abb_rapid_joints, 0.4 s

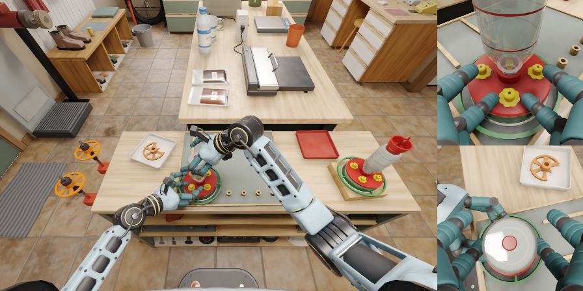R joints 24 6 -37 102 -137 81 -121, 450 79 187, 15 65 -75, 98 -22 0, 77, tips 19 -47 131, 19 47 131, -19 33 132, -19 -34 132. L joints -24 21 -13 112 -119 32 -146, 417 98 72, 64 -63 -45, -70 -71 0, 66, tips 19 42 131, 19 -41 131, -19 -21 131, -19 21 131. Torso joints 793. Base. Head 0 53. Camera 124 0 685, 61 0 -80, 0 -100 0
T_ROB_R: MoveAbsJ [23.8,5.9,-36.6,101.7,-136.6,81.3,-121.5], vmax, fine, tool0;
T_ROB_R: g_MoveTo 77.3;
T_ROB_R: Set_thumb [18.6,-46.8,131.2];
T_ROB_R: Set_index [18.6,46.7,130.9];
T_ROB_R: Set_middle [-18.6,33.3,131.9];
T_ROB_R: Set_ring [-18.6,-34.2,132.0];
T_ROB_L: MoveAbsJ [-23.6,20.6,-12.7,111.6,-119.1,31.5,-145.5], vmax, fine, tool0;
T_ROB_L: g_MoveTo 66.3;
T_ROB_L: Set_thumb [18.6,41.5,131.3];
T_ROB_L: Set_index [18.6,-41.0,131.2];
T_ROB_L: Set_middle [-18.6,-20.7,131.4];
T_ROB_L: Set_ring [-18.6,21.1,131.1];
Set_torso [792.6];
Set_base [0.0,0.0,0.0];
Set_head [0.0,52.7];

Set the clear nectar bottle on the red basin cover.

T_ROB_R: MoveAbsJ [18.2,4.3,-38.6,108.0,-152.8,78.5,-104.2], vmax, fine, tool0;
T_ROB_R: Set_thumb [18.6,-46.9,131.2];
T_ROB_R: Set_index [18.6,47.0,130.9];
T_ROB_R: Set_middle [-18.6,18.5,129.1];
T_ROB_R: Set_ring [-18.6,-18.4,129.6];
T_ROB_L: MoveAbsJ [-23.3,20.5,-13.0,110.7,-119.1,31.5,-145.8], vmax, fine, tool0;
T_ROB_L: g_MoveTo 66.8;
T_ROB_L: Set_thumb [18.6,41.7,131.3];
T_ROB_L: Set_index [18.6,-41.3,131.2];
T_ROB_L: Set_middle [-18.6,-20.9,131.1];
T_ROB_L: Set_ring [-18.6,22.2,131.4];
Set_base [-0.1,-0.1,0.0];
